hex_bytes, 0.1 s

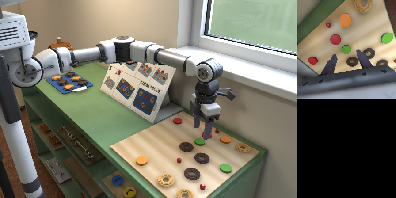R 187 493 711, 0 100 2, 32 1 -95, 61. Camera 560, 0 46 89, 100 0 0

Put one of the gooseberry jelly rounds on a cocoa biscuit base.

7FC7FB8677F37FA800957
